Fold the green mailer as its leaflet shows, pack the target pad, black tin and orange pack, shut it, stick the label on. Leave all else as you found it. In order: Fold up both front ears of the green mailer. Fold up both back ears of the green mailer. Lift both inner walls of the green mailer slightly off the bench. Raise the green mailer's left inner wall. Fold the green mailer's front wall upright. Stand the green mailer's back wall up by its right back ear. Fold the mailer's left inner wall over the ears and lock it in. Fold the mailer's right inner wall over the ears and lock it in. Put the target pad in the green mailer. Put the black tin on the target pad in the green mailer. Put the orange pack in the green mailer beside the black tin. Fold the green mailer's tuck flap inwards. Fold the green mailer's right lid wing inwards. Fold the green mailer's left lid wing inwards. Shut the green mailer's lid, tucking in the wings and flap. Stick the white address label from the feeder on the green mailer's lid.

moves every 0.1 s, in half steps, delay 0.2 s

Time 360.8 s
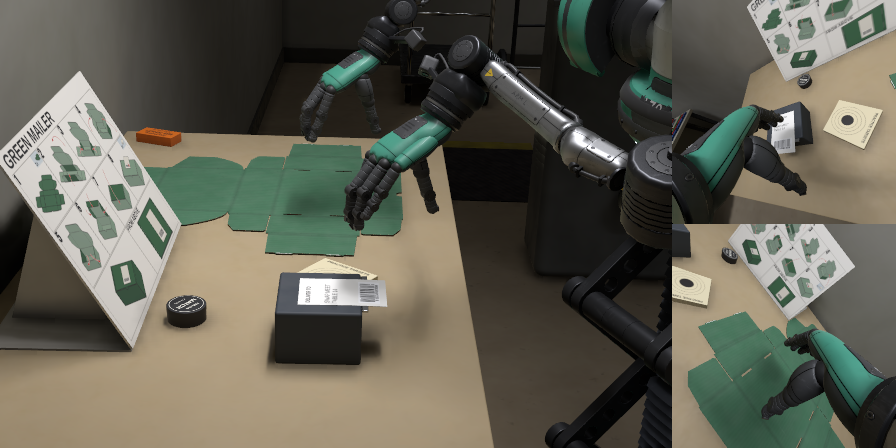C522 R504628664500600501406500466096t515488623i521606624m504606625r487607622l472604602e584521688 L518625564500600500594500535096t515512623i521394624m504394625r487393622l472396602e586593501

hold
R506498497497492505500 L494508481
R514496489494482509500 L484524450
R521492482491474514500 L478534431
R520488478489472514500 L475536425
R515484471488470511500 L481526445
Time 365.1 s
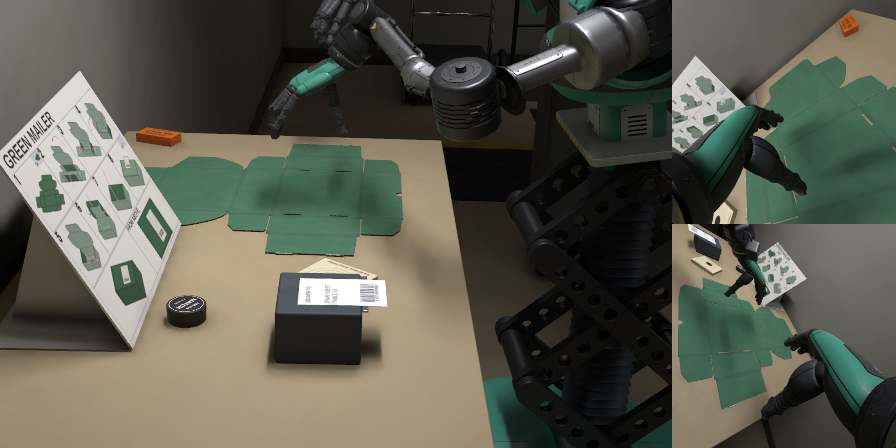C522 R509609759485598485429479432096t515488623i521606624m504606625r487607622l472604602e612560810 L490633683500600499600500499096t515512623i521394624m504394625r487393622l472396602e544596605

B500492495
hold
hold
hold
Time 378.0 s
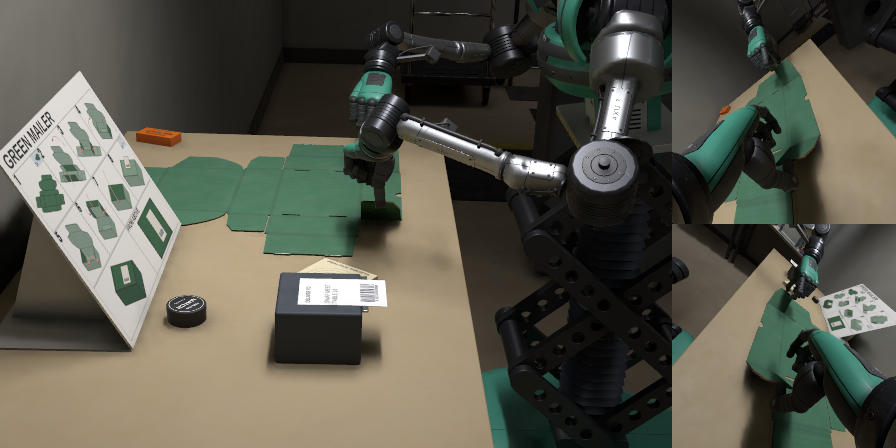C522 R522650717495598483477483404024t516520605i516576608m506543575r490540566l479539559e595624792 L518650651497599516511516402026t516481606i516424608m506456574r490460566l479461560e590619578

R497492445t501500500 L504500560
R495498446t500498501 L503506558504500499500t501501501
R495502454487500505500t500497502 L503508548516500501500t500503502
R497502464473500507500t500497501 L503506536529500502500t500505502
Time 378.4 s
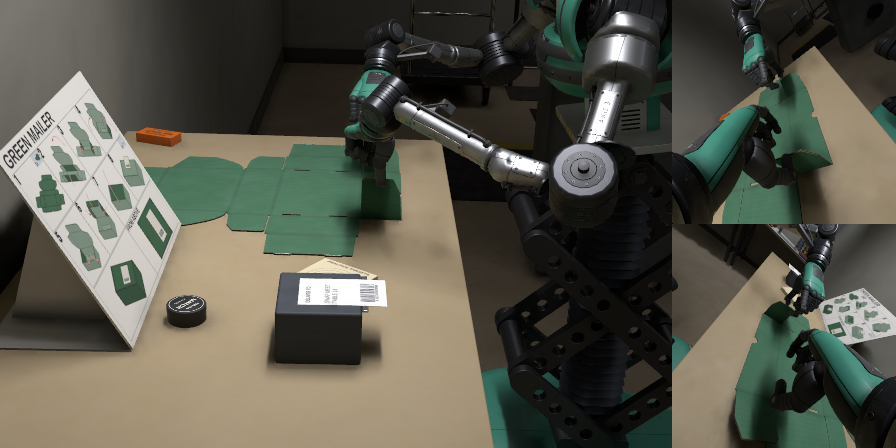C522 R521648705496598483477482404024t517521605i516576608m506543575r490540566l479539559e589627786 L519649663498599517511517402021t517477604i516424608m506456574r490460566l479461560e585623583

R499504474467502507500 L503506526535500503500t499505502
R500506480465502507500 L504508520538500505500t499504501
R499510486463500509500 L503512516538500505500
R500514490463500509500 L502516512536500505500
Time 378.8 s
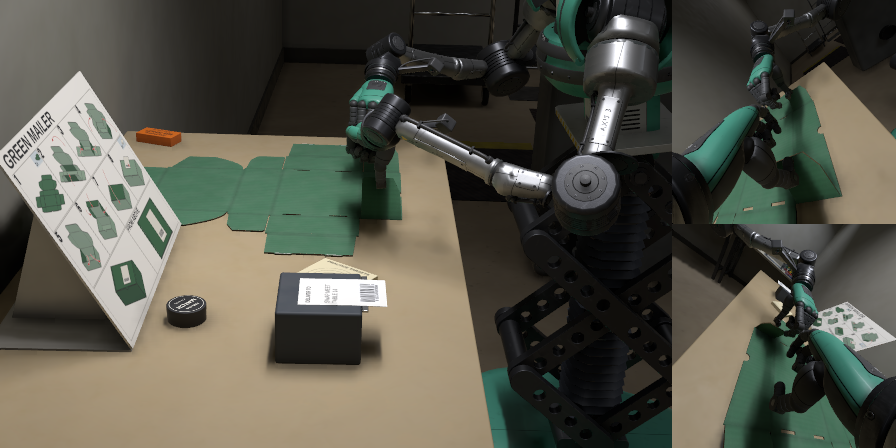C522 R521649697491592461478460411027t517518606i516576608m506543575r490540566l479539559e595631783 L520650670496592540510540409027t517482607i516424608m506456574r490460566l479461560e591628587

R501516494463500509500 L502516508536500505500
R501518496465500509500 L501518506535500503500
R499524494473502507500 L502524508529498502500
R498526490481502506500 L500526510521498502500
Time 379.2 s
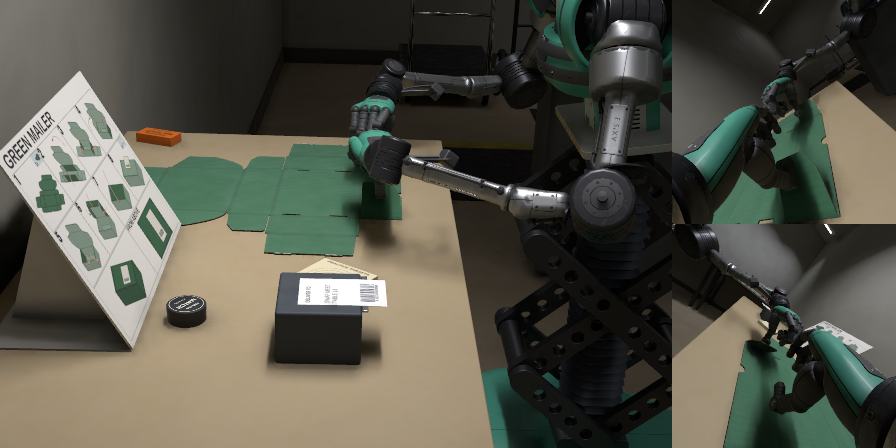C522 R521652695485577438482436425027t517518606i516576608m506543575r490540566l479539559e604637778 L520653673493577563508563423027t516483606i516424608m506456574r490460566l479461560e599635593

R500516492490500502500 L502518508511500502500
hold
R500500500500500500500
R500496500 L500498500
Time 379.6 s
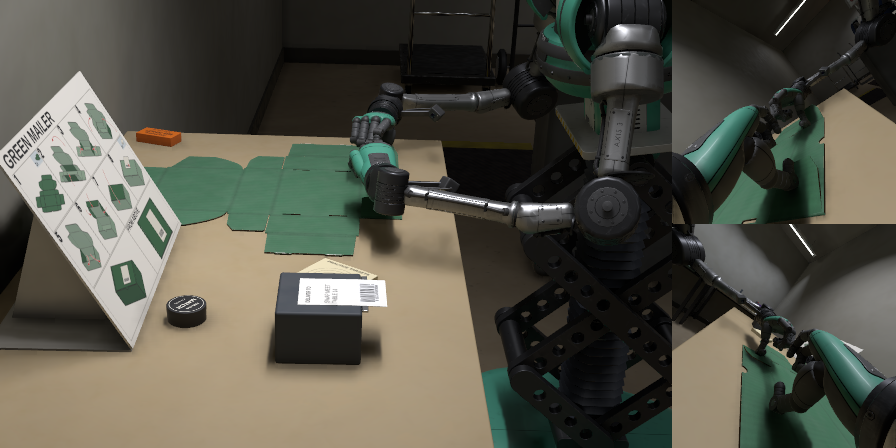C522 R521655693484571431483429431027t517518606i516576608m506543575r490540566l479539559e607640773 L520656675491571570508571430028t516483607i516424608m506456574r490460566l479461560e601637597

R498476502 L500478498
R499452506 L499452494
R503436516 L499436486t500499500
R505432524 L500432478
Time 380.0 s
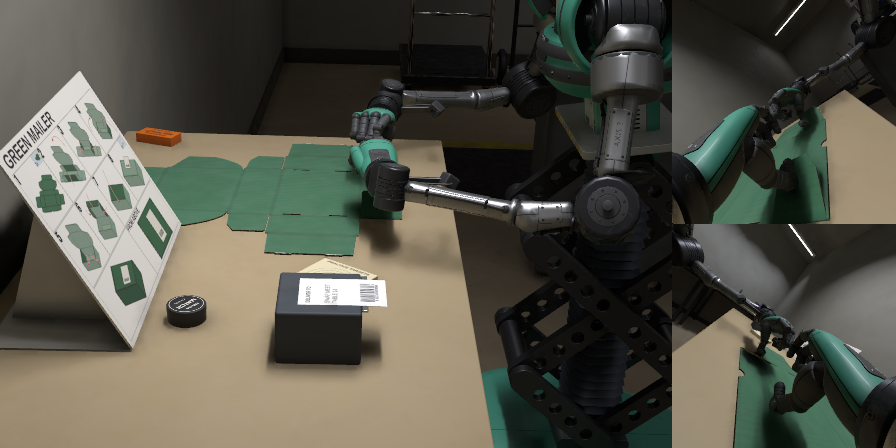C522 R520650694483571431483429431027t517518606i516576608m506543575r490540566l479539559e606639775 L520651674491571570508571430028t516483607i516424608m506456574r490460566l479461560e601637595

R504442530500498500500 L499440472
R502456530 L498454468
R500476520 L498476480
R501492506 L499492494
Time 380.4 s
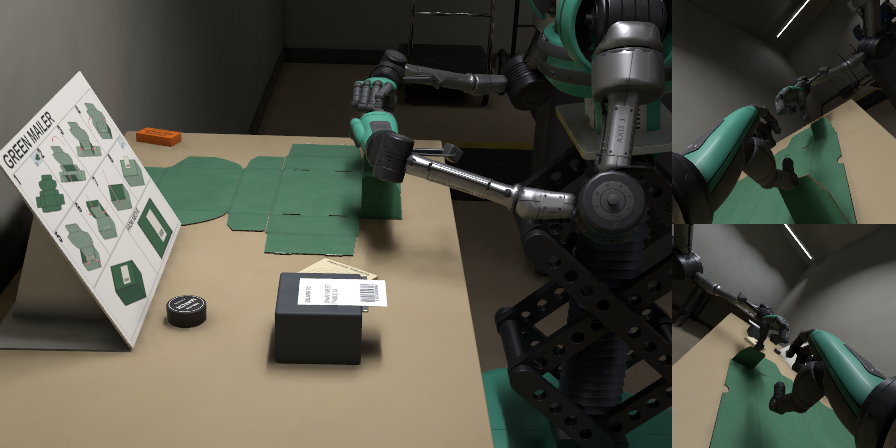C522 R521638700483571431484429431027t517518606i516576608m506543575r490540566l479539559e606636781 L520638668491571570508570429027t516482606i516424608m506456574r490460566l479461560e600633591

L500498500
hold
hold
hold
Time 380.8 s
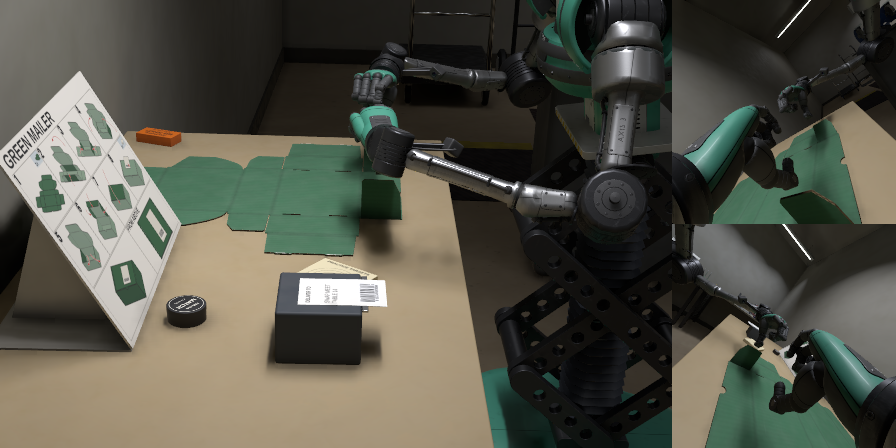C522 R521637700484571431484429431027t517518606i516576608m506543575r490540566l479539559e606635781 L519637668491571570508571430027t516482606i516424608m506456574r490460566l479461560e600633590

L493504507485502497500t500503501i500497500
L487510517469504496500t499505503i499496503
L483512520463504497500
L484514522461502499500
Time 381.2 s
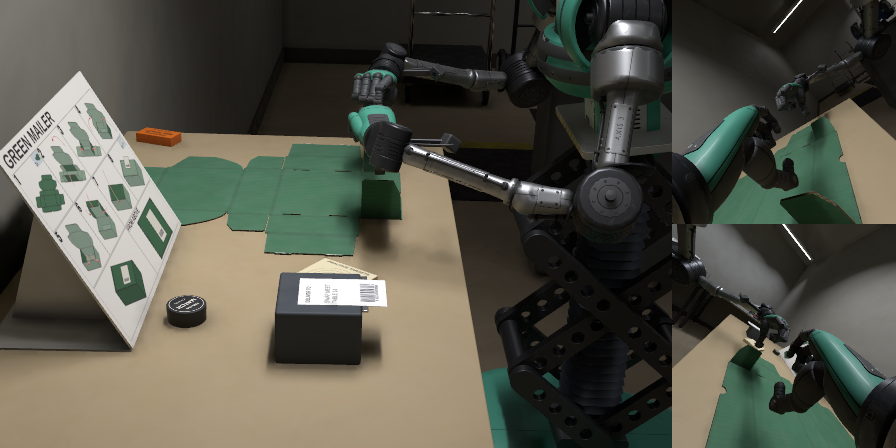C522 R521637700484571431484429431027t517518606i516576608m506543575r490540566l479539559e606635781 L518639669494578562508562422031t516485608i516421609m506456574r490460566l479461560e595631588

L483516520461502499500
L483520518463504499500
L482524514463504497500
L482528512463502497500
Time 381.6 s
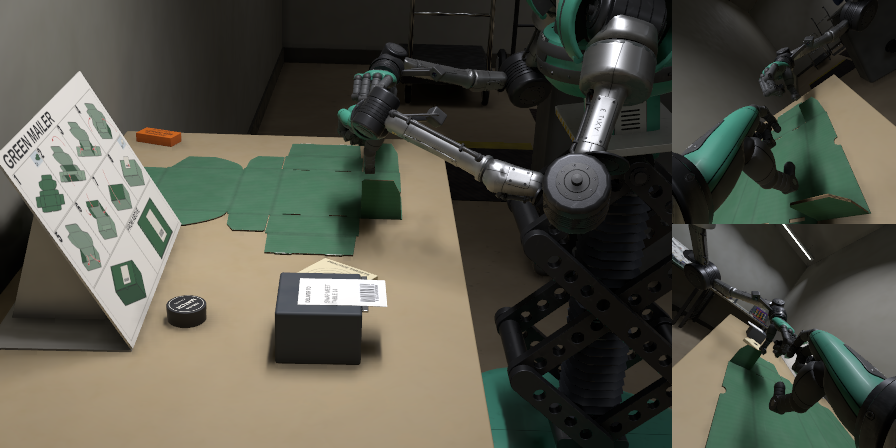C522 R521637700484571431484429431027t517518606i516576608m506543575r490540566l479539559e606635781 L514643672496593537506537407034t515487609i515420611m506456574r490460566l479461560e583626588

L481532508461502499500
L482536503461504499500
L485542499463504497500
L489548496465502497500
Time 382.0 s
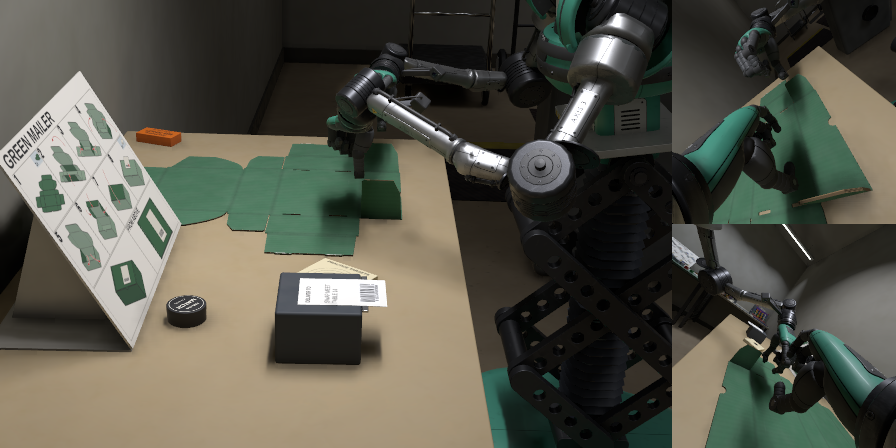C522 R521637700484571431484429431027t517518606i516576608m506543575r490540566l479539559e606635781 L510651673498600509504509400034t515487609i515420611m506456574r490460566l479461560e572623593

L493548497469502498500
L497544496478502500500
L500534498488502500500
L500528498
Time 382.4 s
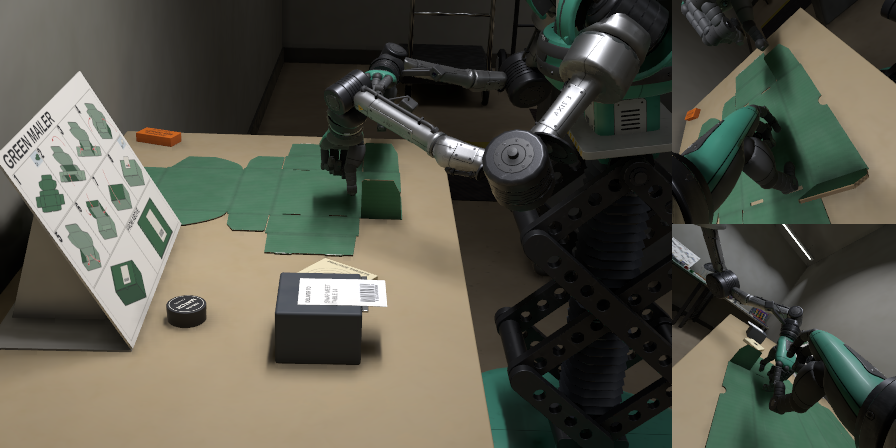C522 R521637701484571431484429431027t517518606i516576608m506543575r490540566l479539559e606635781 L509661671500599486503486401034t515487609i515420611m506456574r490460566l479461560e566622598

L500526500
L502528498
L501526496i499497502
Li499496504
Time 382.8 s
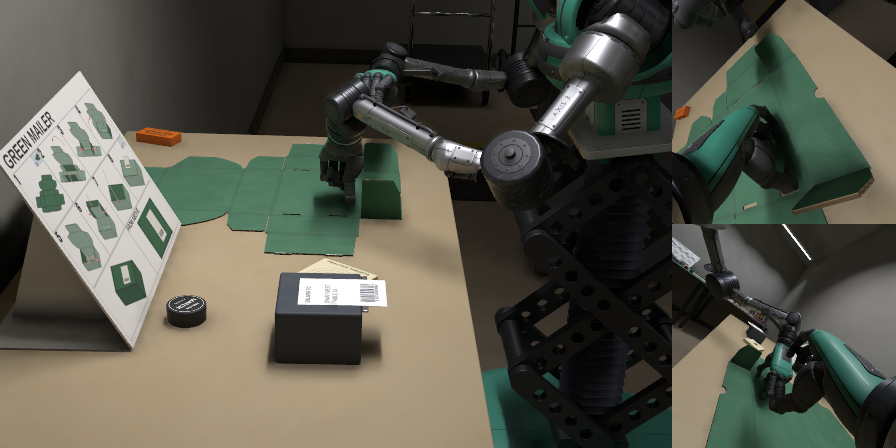C522 R521636701483571431484429431027t517518606i516576608m506543575r490540566l479539559e606635781 L508665672499599485502485401032t515487609i516423607m506456574r490460566l479461560e567623599

L503522493i498494505
hold
R499502504 Li498493506
R499514527508500498500 Li498492507
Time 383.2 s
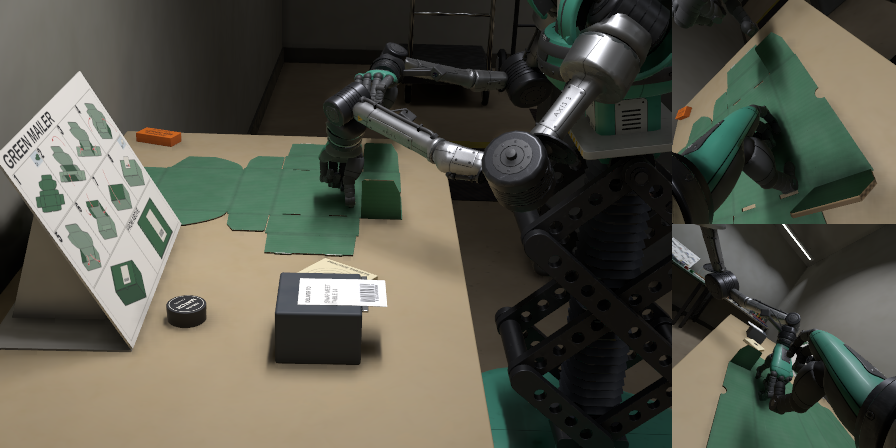C522 R521637701484571431484429431027t517518606i516576608m506543575r490540566l479539559e606635781 L508665672499599486502487401032t515487609i516423607m506456574r490460566l479461560e567623599

R502532551516500497500 Li498491507
R504544571522500496500 Li498490507
R504550581525500493500 Li498489507
R501556575527500493500 Li497488507
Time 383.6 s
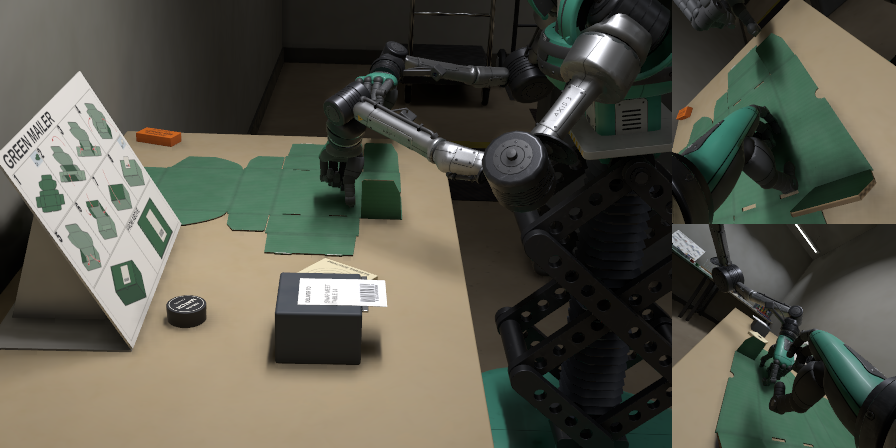C522 R522641708484576437483435426027t517518606i516576608m506543575r490540566l479539559e607634784 L508665672499599487502487401032t515487609i516423608m506456574r490460566l479461560e567623599

R497558560525500493500
R495558538521500494500 Li497487506
R495554515517500495500
R495532495 Li497486505
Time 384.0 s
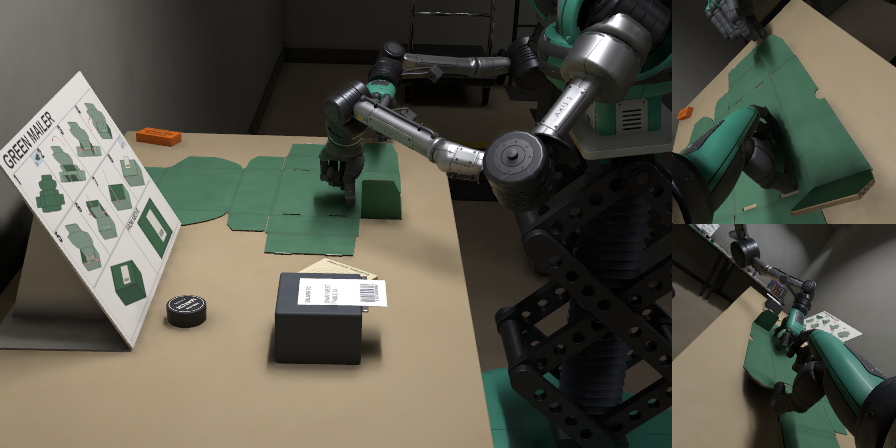C522 R523655725489588453480452415027t517518606i516576608m506543575r490540566l479539559e610628791 L508664672499599487502487401032t515487609i516423609m506456574r490460566l479461560e567623599

R495510483
R495502476 Li497485505
R495500473
R495492474 Li497485505
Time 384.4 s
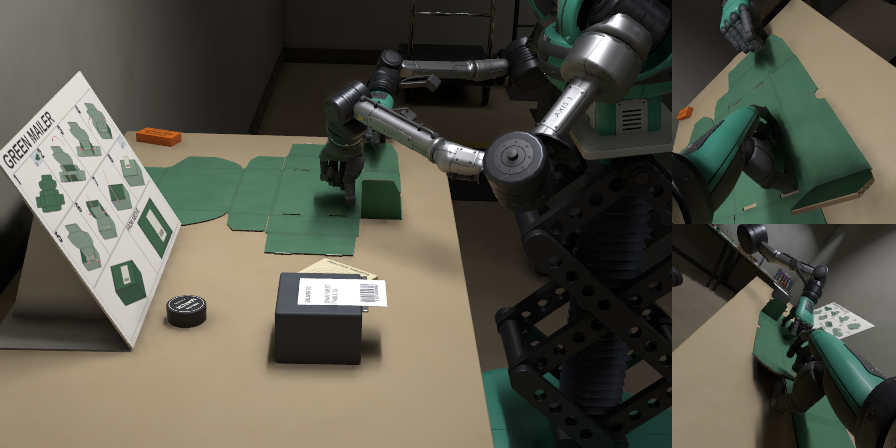C522 R523660722490590457479456413027t517518606i516576608m506543575r490540566l479539559e608629790 L508664672499599487502487401032t515487609i516423609m506456574r490460566l479461560e567623599

R496482478 Li497484505
R497476482
R497474482
R497470474t499500500
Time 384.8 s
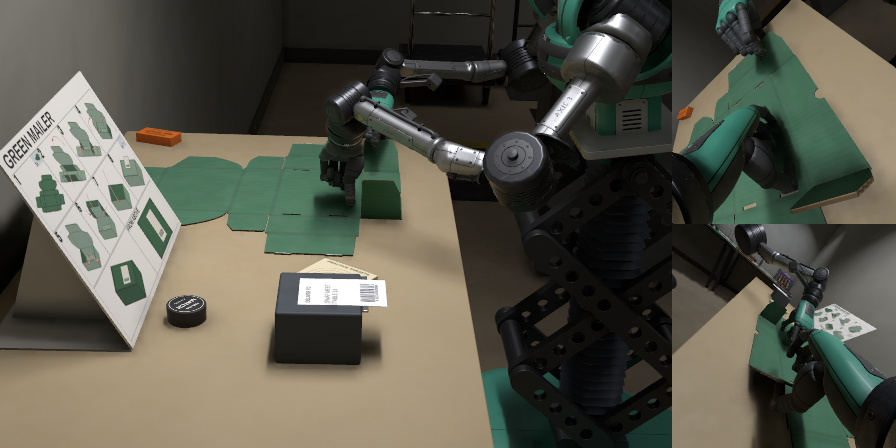C522 R522656717490590457479456413027t517518606i516576608m506543575r490540566l479539559e606629789 L508664672499599487502487401033t515487609i516422609m506456574r490460566l479461560e567623599

R495468462 Li497483505
R492476451
R493488444t500501500 Li497483504
R493500444500500500500
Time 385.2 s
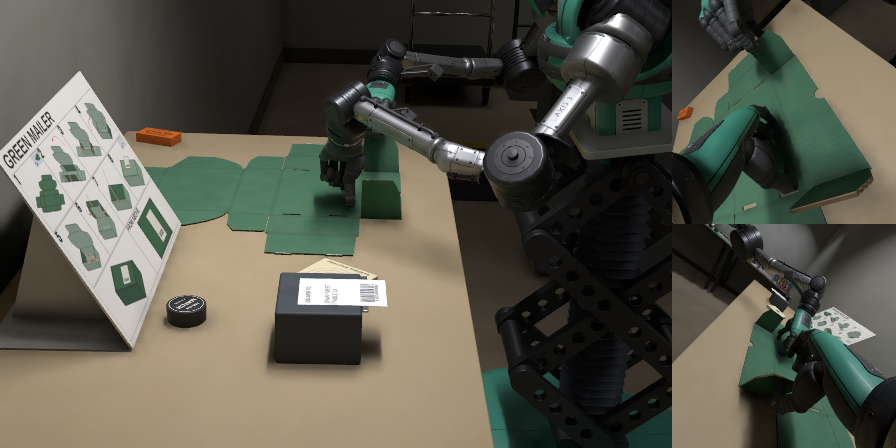C522 R522650709490590457479456413027t516517607i516576608m506543575r490540566l479539559e603630788 L508664671499599487502487401033t515487609i516422609m506456574r490460566l479461560e567623599

R494508448498500500500 Li497483504
R494512458488500502500
R496512470474500505500 Li497483504
R497514482467500509500
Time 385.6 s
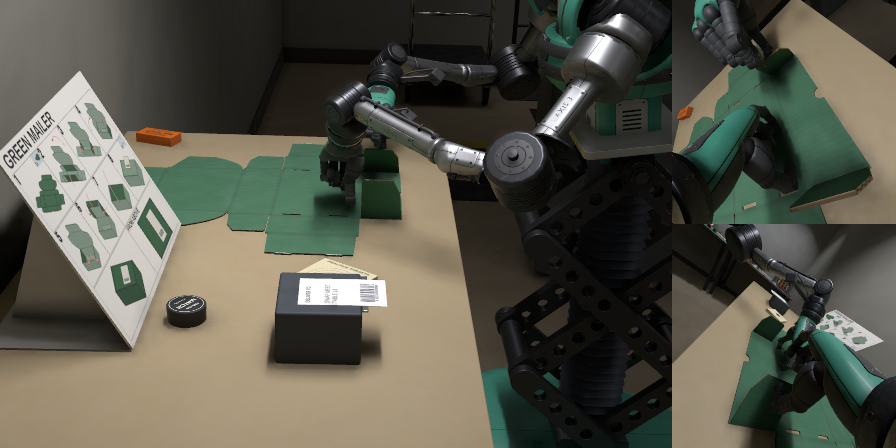C522 R521651698489588454480453414027t516518607i516576608m506543575r490540566l479539559e600633782 L508664671499599487502487401033t515487609i516421609m506456574r490460566l479461560e567623599

R496514491465502509500
R496520489471502506500
R495524487478500504500
R496516491
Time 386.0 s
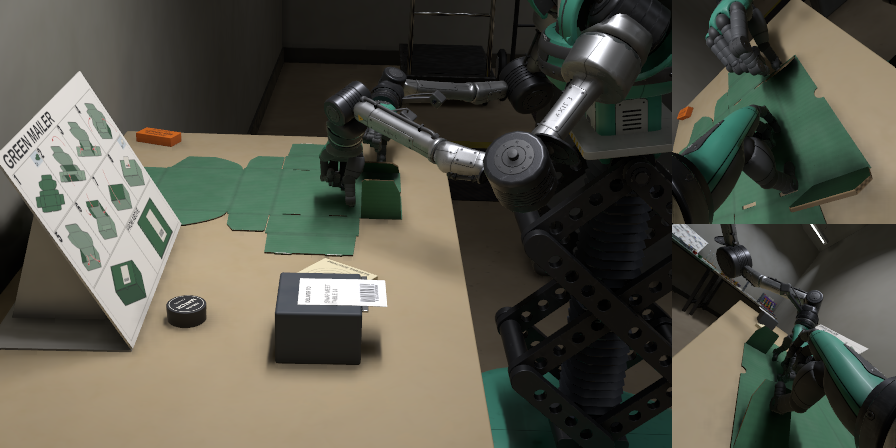C522 R521653694484574435483433428026t516518606i516576608m506543575r490540566l479539559e606639775 L508665671499599487502487401033t515487609i516421609m506456574r490460566l479461560e567623598

hold
R496502501500500500500
R496498503
R497478505
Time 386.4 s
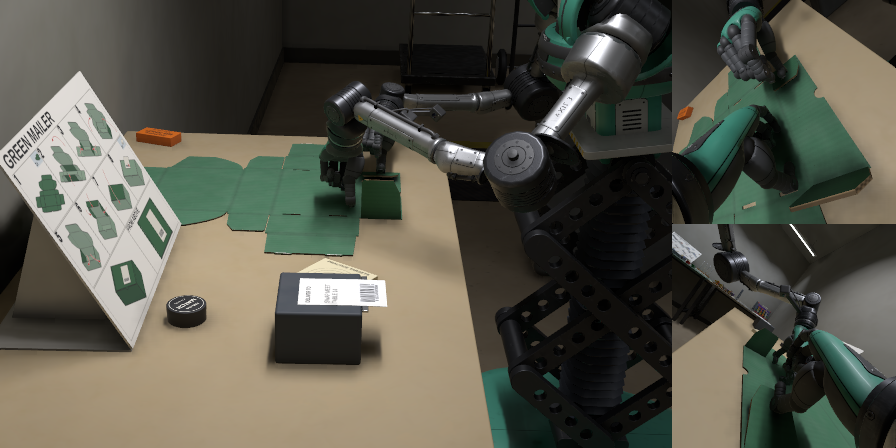C522 R521655692483571431484429431026t516518607i516576608m506543575r490540566l479539559e607640773 L508665671499599487502487401033t515487609i516421609m506456574r490460566l479461560e567623598

R497456507t501499500e494488522
R497440515
R498434523 L502524500
R500444531 L502514500
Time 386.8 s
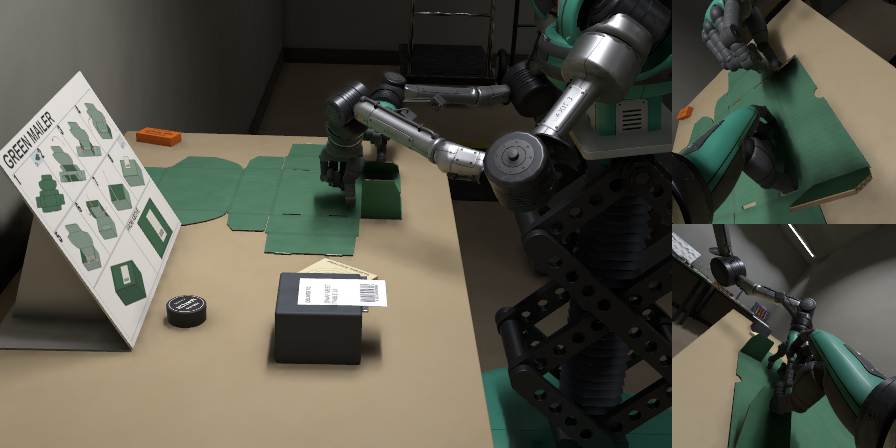C522 R521646694483571431484429431027t517518607i516576608m506543575r490540566l479539559e606638777 L508665671499599487502487401033t515487609i516421609m506456574r490460566l479461560e567623598

R500458533t499500500 L502500500
R500476520 L502480500i498484504
R499492506 L500460502i498489503
L500446500i500504500
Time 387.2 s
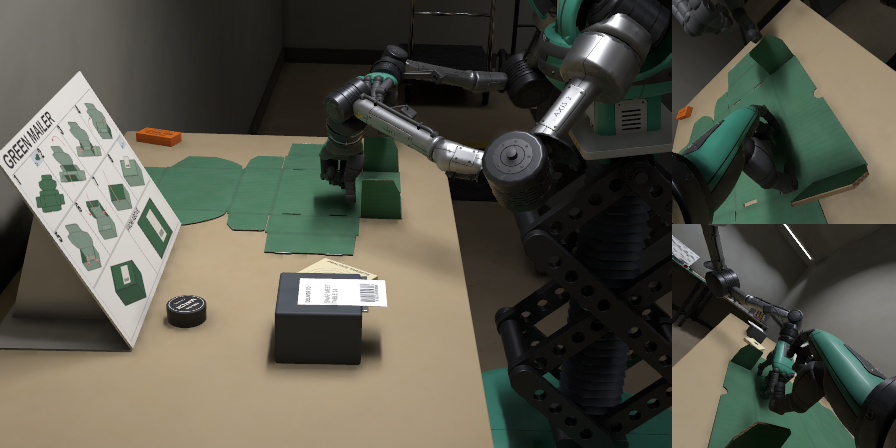C522 R521637700483571431484429431027t516517607i516576608m506543575r490540566l479539559e606635781 L509662671500599485502485401040t515487609i513408613m506456574r490460566l479461560e566622598

L500446500i502512498
L502468500i502512497
Li501507498
L500500500i500503499
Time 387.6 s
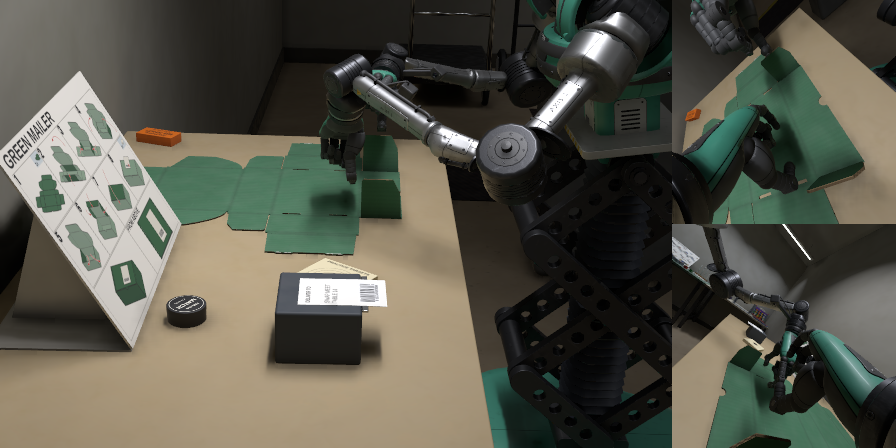C522 R521636700483571431484429431027t516517607i516576608m506543575r490540566l479539559e606635781 L508653671500599484502484401036t515487609i514415612m506456574r490460566l479461560e564620598

hold
R496500503 L495502497t501497498i501503497
R474504515506502497500 L479504488504496499500t500497500i500503499
R449508528513506495500 L459508476506492501500t501488498i502512497m500500498r500500498l500500498
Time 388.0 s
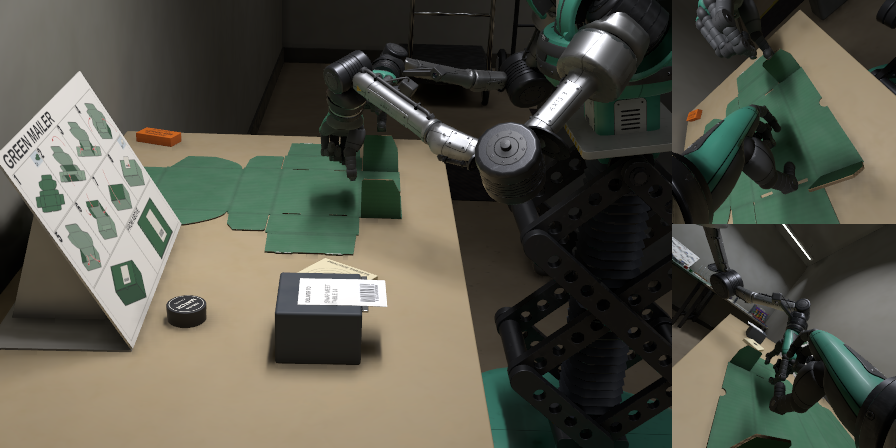C522 R521637700483571431484429431027t516517607i516576608m506543575r490540566l479539559e606635781 L508652671500599484502484401033t515486609i515420610m506456574r490460566l479461560e564619598

R427516541519508494500 L438514465509488502500t500498499i500501500m499500500r499500500l501500500
R418524549523510491500 L426514457511486504500t501491496i501509496m500500499r500500499l500500499
R416528551523512491500 L424514454513484504500t501503499i500497500m500500501r500500501l500500501
R416530551523512491500 L423512452515484505500
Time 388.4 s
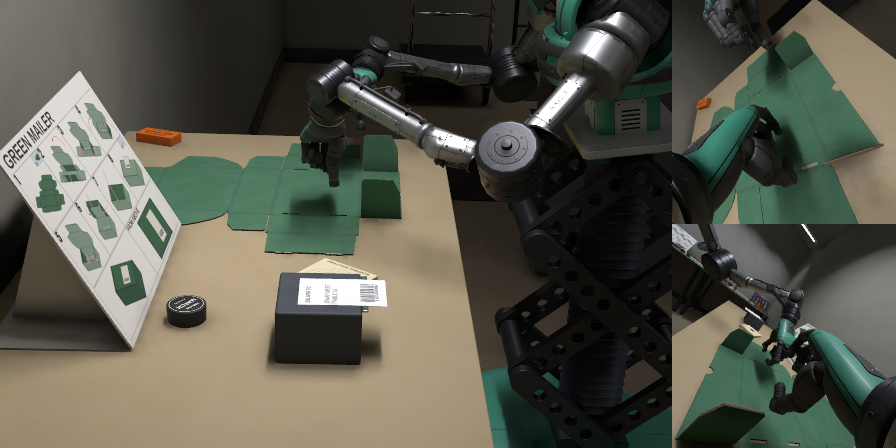C522 R506640709484580442476440424027t516517607i516576608m506543575r490540566l479539559e595632783 L496655664500600491511491401022t516479607i517427608m506456574r490460566l479461559e563619598

R416532549525510491500 L425512451515484505500t500505500i499495501
R415534547525510491500 L425514451515484505500
R413536546525512491500 L423516452517484505500
R415540543527512491500 L426514453517482505500
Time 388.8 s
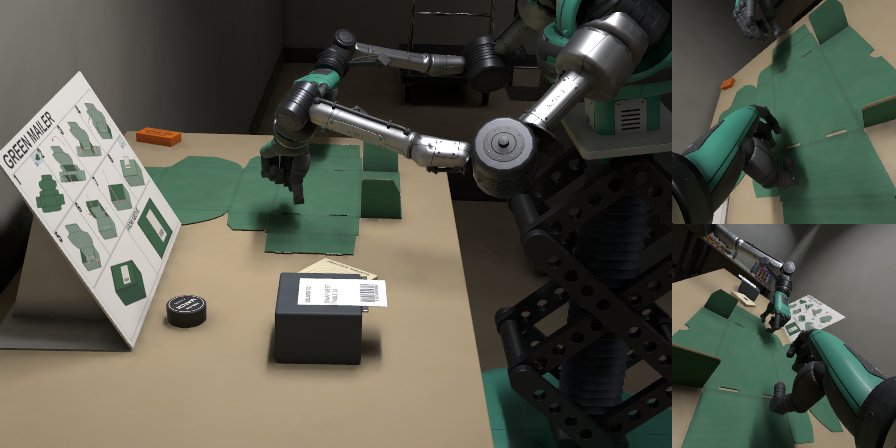C522 R488648721486590458466456417027t516517607i516576608m506543575r490540566l479539559e580626781 L479658654498600502523503403026t516482606i516424608m506456574r490460566l479461560e560617600

R420544540527512493500 L435516458515484503500
R431548534527512493500 L444516464513486504500
R449546522523510493500 L465518476509490502500
R470542512516506497500 L483522487504494501500
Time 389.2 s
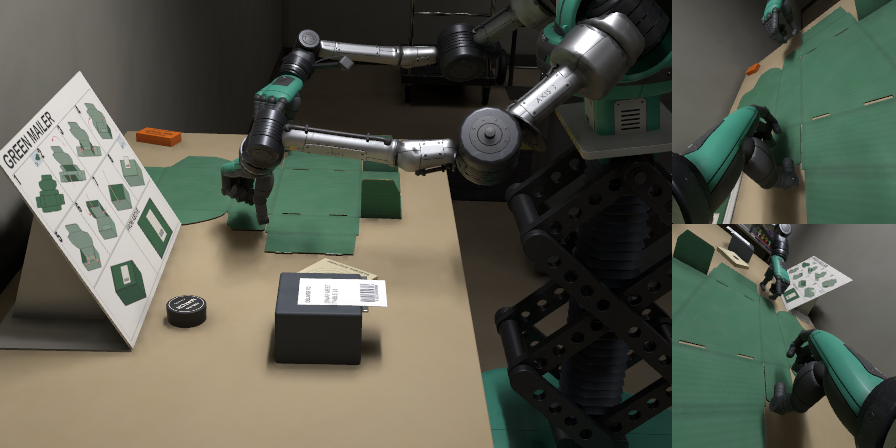C522 R471658730490597477457475413027t516517607i516576608m506543575r490540566l479539559e566618774 L465661645495599514534515407027t516482606i516424608m506456574r490460566l479461560e554614606

R487536505508504498500 L495522497
R498528500 L500520502500498502500
R501514494 L502514508
R499506486 L502512512
